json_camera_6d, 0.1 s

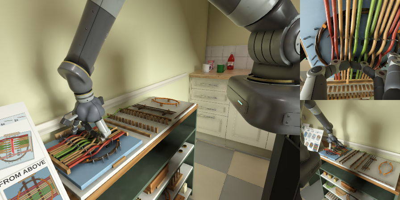R -208 146 635, 7 87 50, -83 -23 51, 0, tips 0 -13 158, 30 111 167, 0 11 160, -30 111 167. Base. Camera 390, -4 -95 -31
{"arm": {"position": [-0.208, 0.146, 0.635], "rotation": [-0.555, 0.446, -0.703, -0.829, -0.228, 0.511], "gripper": 0.000, "thumb": [0.000, -0.013, 0.158], "index": [0.030, 0.111, 0.167], "middle": [0.000, 0.011, 0.160], "ring": [-0.030, 0.111, 0.167]}, "base": [0.000, 0.000, 0.000]}

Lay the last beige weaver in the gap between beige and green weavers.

{"arm": {"position": [-0.208, 0.147, 0.634], "rotation": [-0.554, 0.447, -0.703, -0.830, -0.227, 0.510], "gripper": 0.000, "thumb": [0.000, -0.011, 0.157], "index": [0.030, 0.113, 0.166], "middle": [0.000, 0.008, 0.159], "ring": [-0.030, 0.112, 0.166]}, "base": [0.000, 0.000, 0.000]}
